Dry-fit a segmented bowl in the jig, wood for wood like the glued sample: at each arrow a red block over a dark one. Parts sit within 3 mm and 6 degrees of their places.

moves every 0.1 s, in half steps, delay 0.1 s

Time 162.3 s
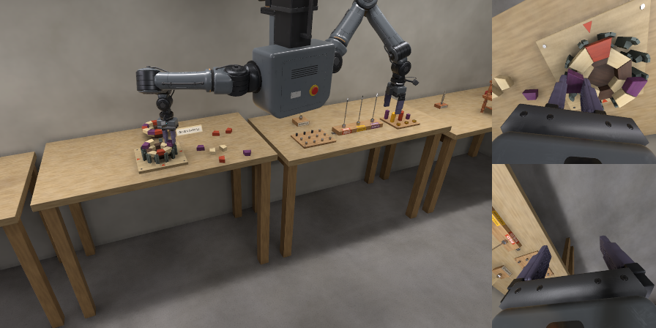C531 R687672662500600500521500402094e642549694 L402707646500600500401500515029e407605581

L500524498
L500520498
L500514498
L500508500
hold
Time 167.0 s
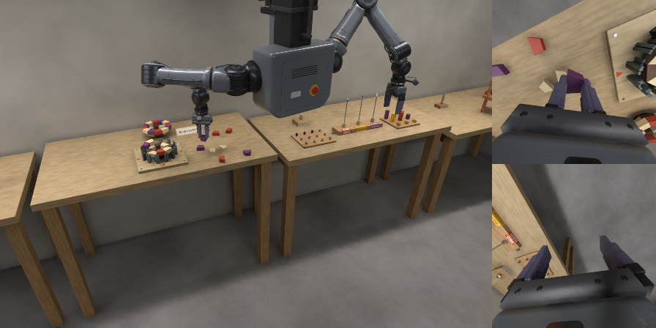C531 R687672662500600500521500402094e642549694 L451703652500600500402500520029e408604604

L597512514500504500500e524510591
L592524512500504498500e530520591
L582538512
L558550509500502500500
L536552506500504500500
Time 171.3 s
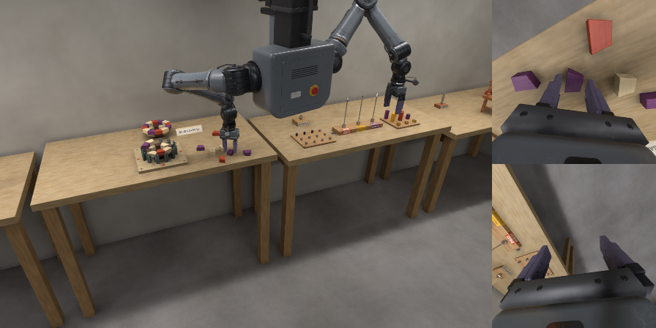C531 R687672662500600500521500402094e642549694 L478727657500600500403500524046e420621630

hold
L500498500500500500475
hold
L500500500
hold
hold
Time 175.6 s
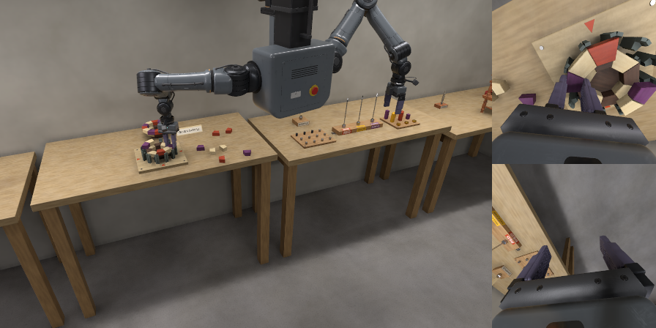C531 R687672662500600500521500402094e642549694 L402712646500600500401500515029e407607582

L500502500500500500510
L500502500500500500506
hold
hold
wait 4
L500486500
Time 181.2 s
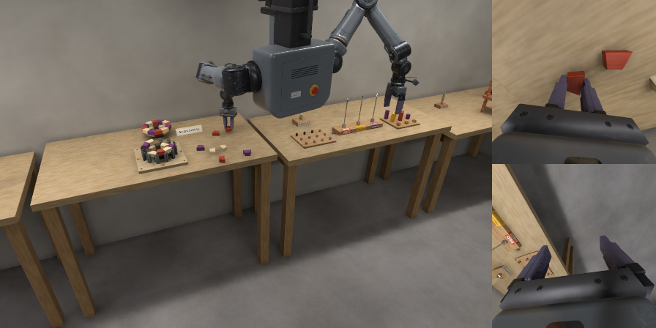C531 R687671662500600500521500402094e642549694 L473720724500600500404500528029e453618661

L469424481500516500500e453438482
L449426468500520500500
L430442455498522500500
L418464448498522500500
L414482444500520498500
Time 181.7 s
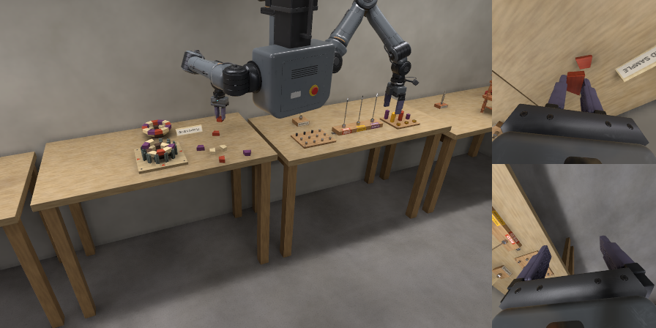C531 R687672662500600500521500402094e642549694 L457703715500600500411500546029e436604651

L414492444500520500500e443474441
L412498442498522500500
L412500444498522500500
L410500444500520500500
L410500442500522500500
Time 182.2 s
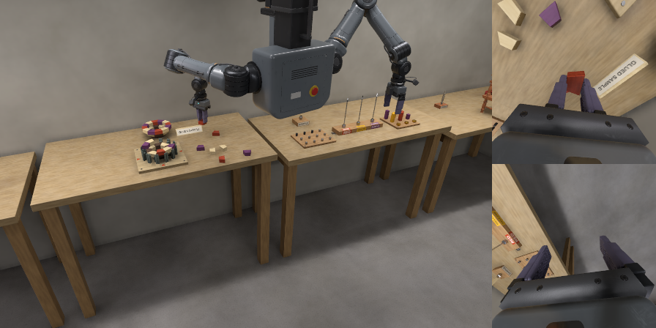C531 R687671662500600500521500402094e641550694 L433702699500600500422500563029e421600634

L410500444500522500500e466486442
L412500444500520502500e472486447
L412500444500520502500
L410500442500522500500e473506439
L410500442500522500500e476510443
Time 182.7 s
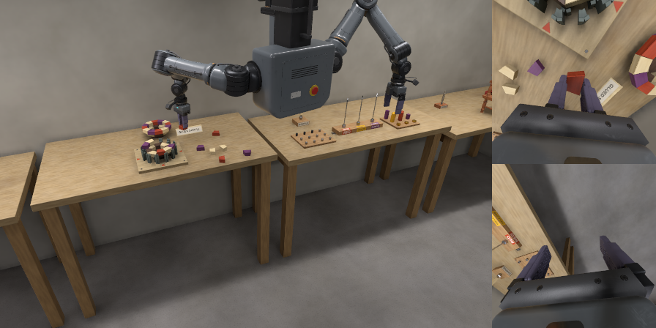C531 R687672662500600500521500402094e642549694 L411702684500600500436500576029e415597621

L412500444500522500500e480514447
L414500446500522500500e486514457
L418502446500520502500e490508464
L428502455500520502500e491512470
L442504463500520500500e495516480
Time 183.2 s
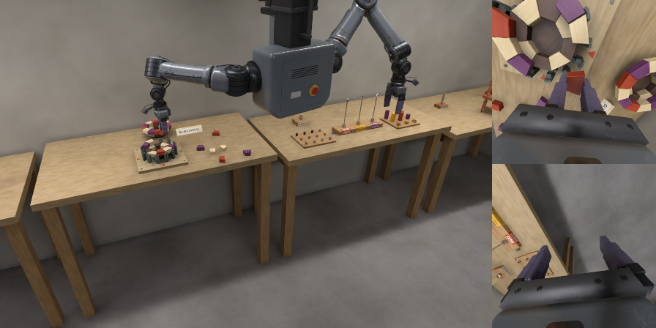C531 R687672662500600500521500402094e642549694 L385702668500600500454500589029e409601605

L461512474500518500500
L479516487500512500500
L492512496500506502500
L498508500
hold
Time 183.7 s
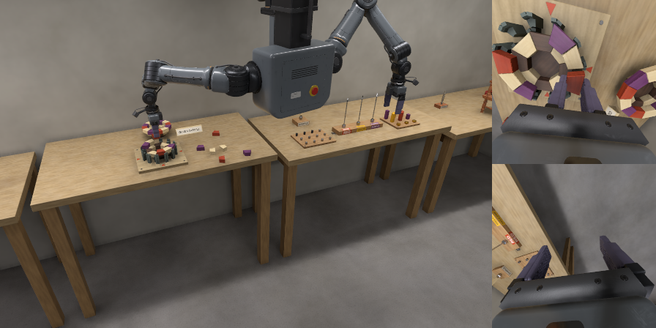C531 R687672662500600500521500402094e642549694 L379705664499600500463500593029e409604604

L500502500
L502500500500500498500
hold
L500500500
L500502500
L500508500
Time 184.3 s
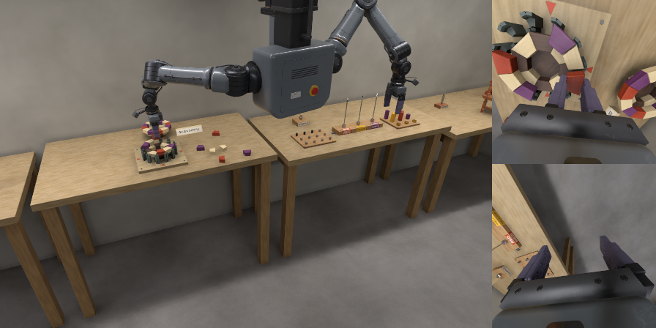C531 R687672662500600500521500402094e642549694 L379706664500600500463500593029e409604604

L500516500500502500500
L498522500
L496524500
L498522500
L498516500
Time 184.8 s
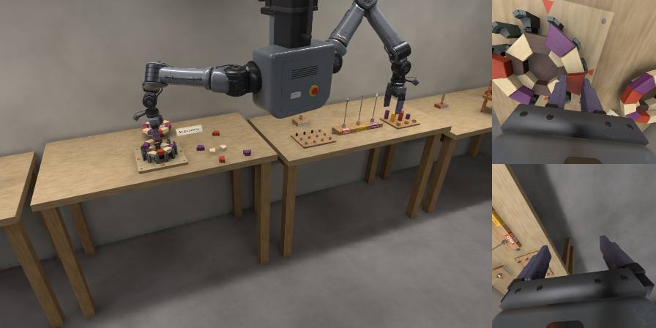C531 R687672662500600500521500402094e642549694 L379711664500600500464500593029e409607606

L500508500
hold
hold
L500504500500500500510
L500504500500500500506
hold
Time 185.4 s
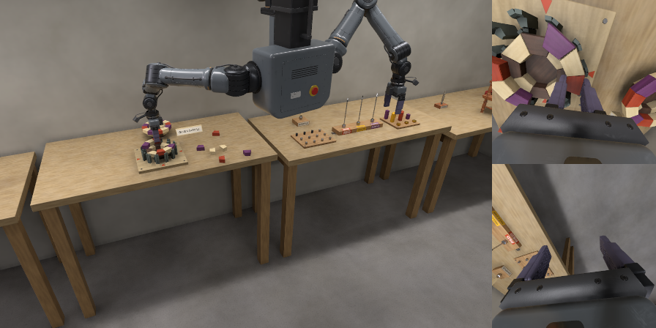C531 R687672662500600500521500402094e642549694 L379712664500600500464500593031e409607606

hold
hold
L500500498
hold
hold
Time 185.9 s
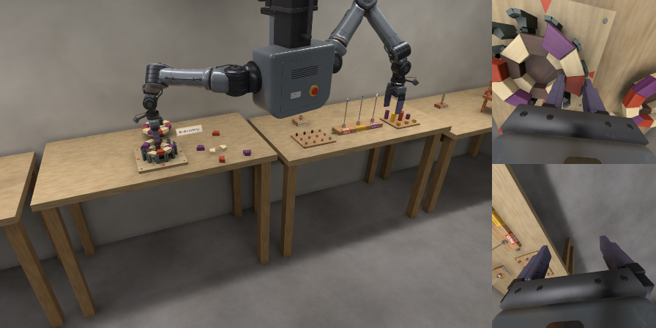C531 R687672662500600500521500402094e642549694 L379713664500600500464500593035e409607606

hold
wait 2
L500486500
L506472500500500500511
L530472503500502500500
L560480509500506500500
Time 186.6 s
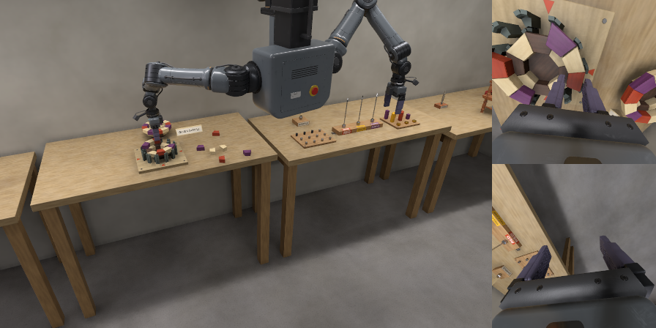C531 R687672662500600500521500402094e642549694 L380709664500600500464500593035e409606605

L588490512500510500500e499482488
L602496512500510500500
L606500513500510500500
L604502513500512500500
L604504513500512498500
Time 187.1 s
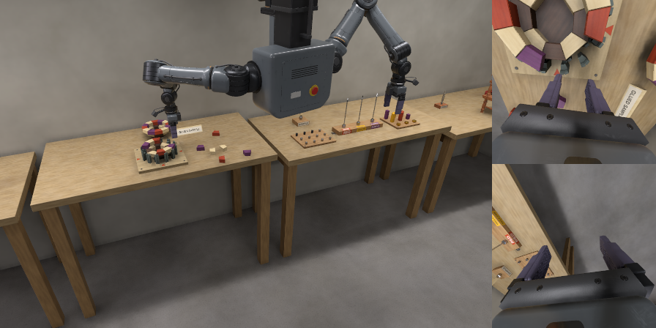C531 R687672662500600500521500402094e642549694 L406707667499600500473500596046e408603602

L604508513500512498500
L600522510500512500500e510510538
L590534512500512500500e512516545
L566546509500510498500e508522538
L540552504500510498500
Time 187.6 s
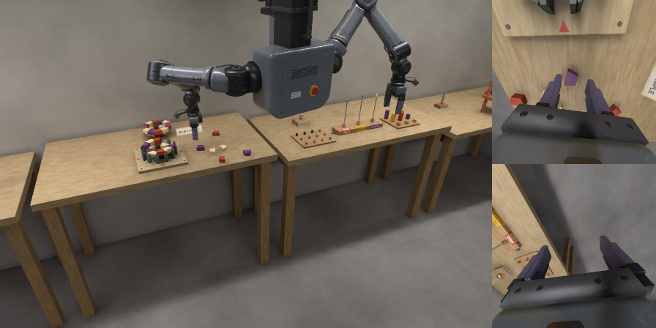C531 R687672662500600500521500402094e642549694 L432713671500600500485500599046e410605610

L520544501500510500500
L508532500500506500500
L502520500
L498510500500502500500
L498504500
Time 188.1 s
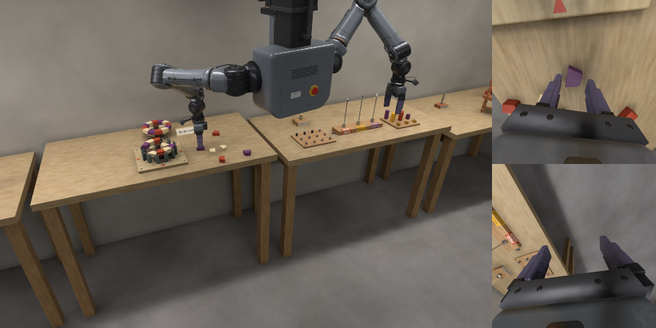C531 R687672662500600500521500402094e642549694 L436722671500600500490500600046e412611615

L500502502
hold
hold
L500510500
L500520498
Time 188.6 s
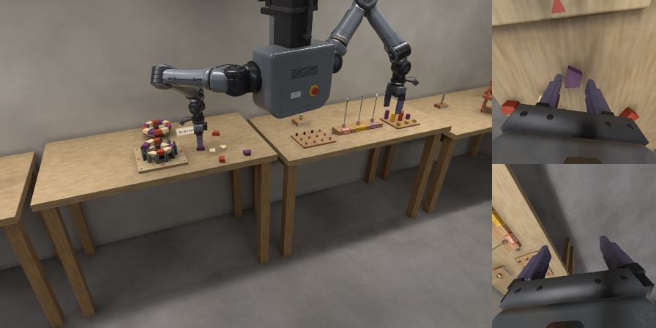C531 R687672662500600500521500402094e642549694 L436724671500600500491500600046e412612616

L500520498
L500514500
L498508500
hold
L500500500
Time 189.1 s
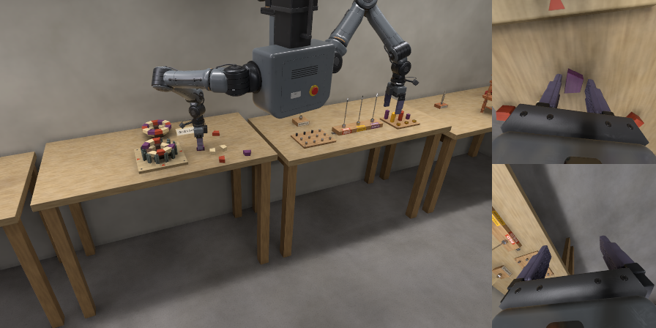C531 R687672662500600500521500402094e642549694 L436727671500600500491500600046e412614616

L500498500500500500475
hold
L500500500
hold
hold
hold
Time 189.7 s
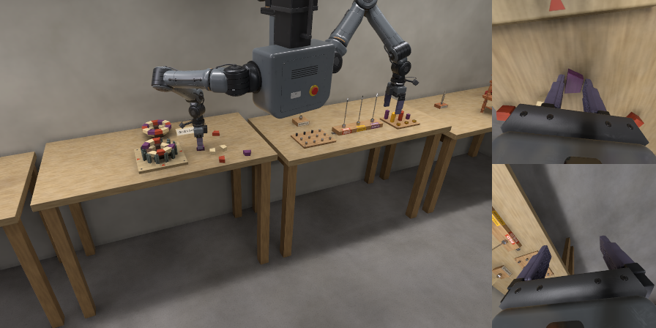C531 R687672662500600500521500402094e642549694 L436727671500600500491500600030e412614616

hold
hold
L500486500
L500468500500502500500
L494446498500504500490
Re500500500 L486430489500504500500e489456472
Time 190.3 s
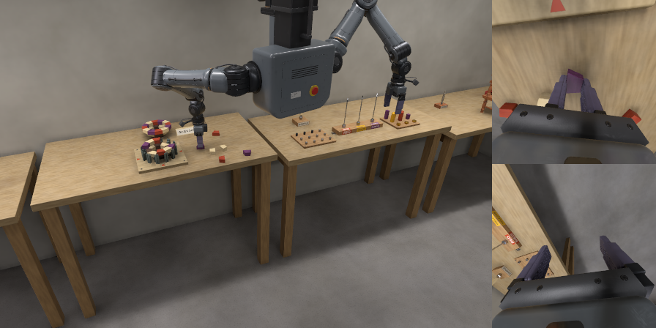C531 R687672662500600500521500402094e642549694 L436722671500600500492500600029e411610614

L465422474500506500500e486450451
L446424460498508500500
L430442449498508500500
L420464442500508500500
L417484436500510500500
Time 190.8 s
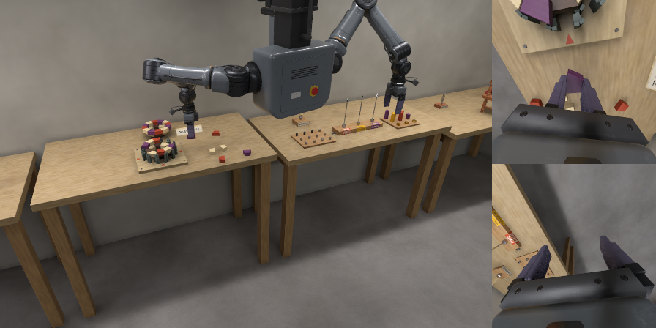C531 R687672662500600500521500402094e642549694 L422703661500600500498500600029e407601594

L413494436500510500500e497498426
L411500436498508500500e499498432
L411500436500508500500e503502438
L415502436500508502500e505506442
L419500440500508502500
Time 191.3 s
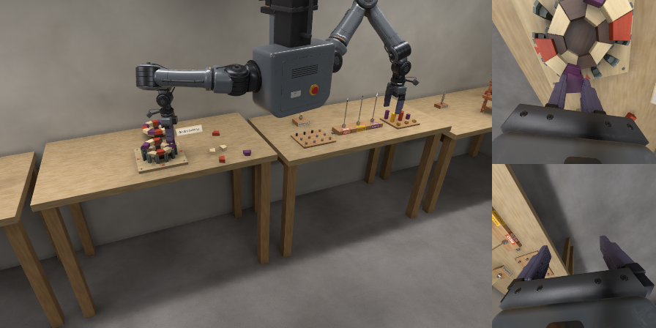C531 R687672662500600500521500402094e642549694 L398702643501600500507500600029e408601576

L430502449500508500500
L442504459500508500500e503514474
L461512472498508502500
L479516483
L490512496500502500500
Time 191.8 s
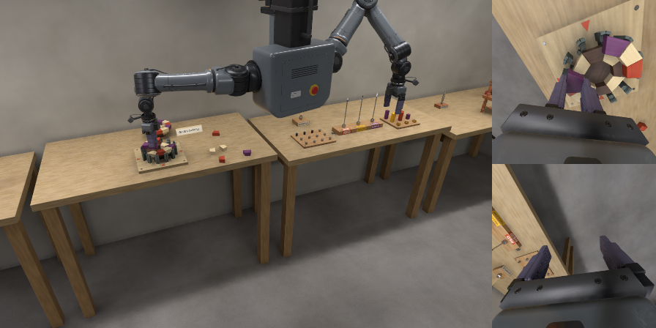C531 R687672662500600500521500402094e642549694 L383703631500600500514500599029e408604570

L498508500
L500504500
L500502500
hold
hold
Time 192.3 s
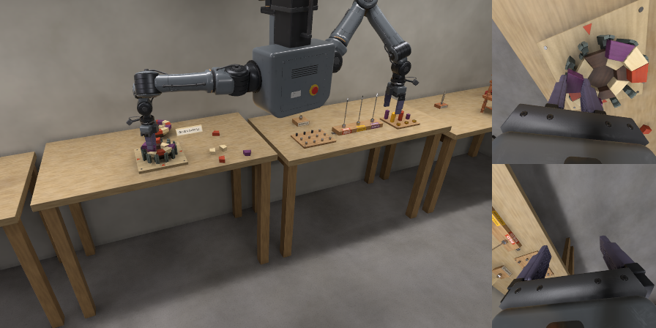C531 R687672662500600500521500402094e642549694 L382705631500600500515500599029e408604570

L500506502
L500514502
L502522500
L504526500
L502522500
L500514500e498514500
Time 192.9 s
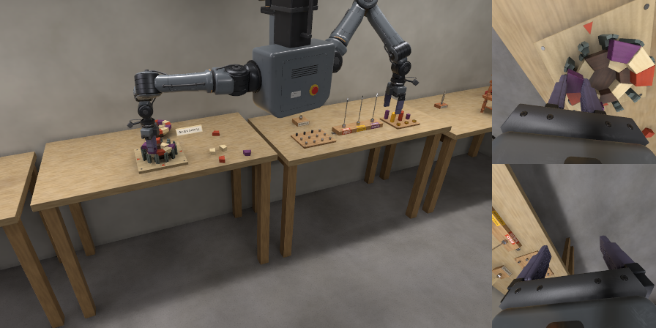C531 R687672662500600500521500402094e642549694 L382710631500600500515500599029e408606572

L500508500
hold
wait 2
L500502498500500500510
L500502500500500500506
hold
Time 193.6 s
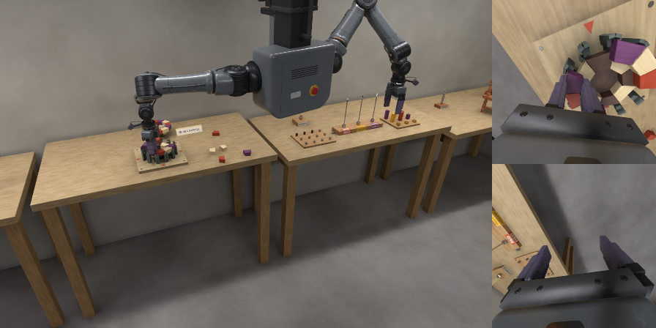C531 R687672662500600500521500402094e642549694 L382712631500600500515500599029e408607572

hold
L500500500
hold
hold
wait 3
L500486500
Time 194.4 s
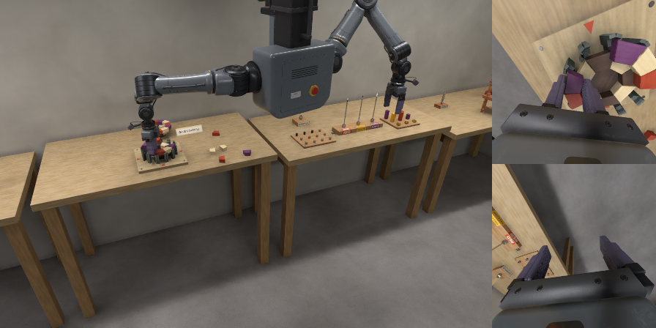C531 R687672662500600500521500402094e642549694 L382712631500600500515500599035e408607572

L504472500500500500511
L530472505500498500500
L563482513
L589492518500496500500
L601496520500494500500
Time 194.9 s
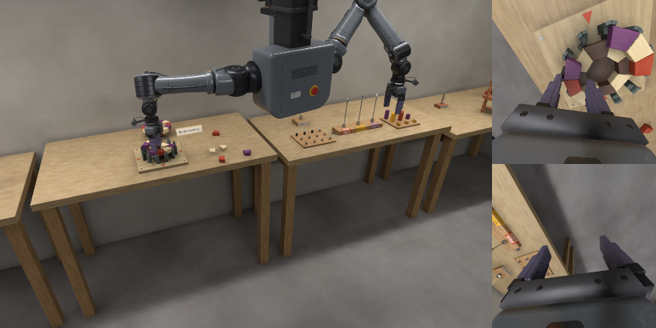C531 R687672662500600500521500402094e642549694 L392706633500600500514500599046e409607568

L603500519500494500500
L605500521500494500500e495498518
L605500521500494498500e495496530
L605500523500494498500e492498542
L605502521500494498500e492500552
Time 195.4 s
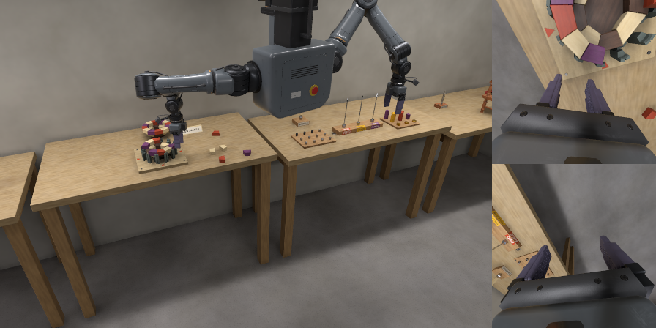C531 R687671662500600500521500402094e642549694 L418706638500600500508500600046e408606572

L605502521500494500500e493500564
L605502521500494500500e497502576
L605502521500494498500e498504584
L605504521500494498500e504508592
L603506521500494500500e515514605
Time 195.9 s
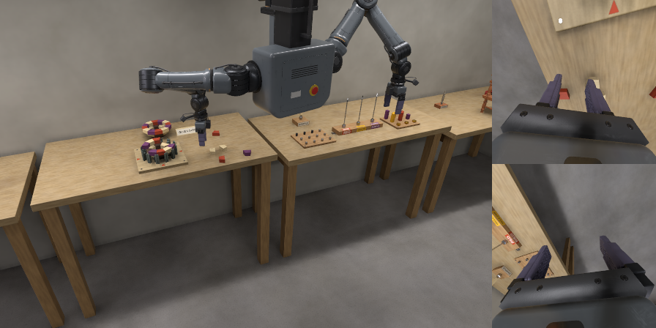C531 R687672662500600500521500402094e642549694 L448707644500600500502500600046e407607592

L605508521500494500500e523514613
L605510523500494498500e537518616
L605514521500494498500e547522616
L603518519500492500500
L599522520500492500500e567520611
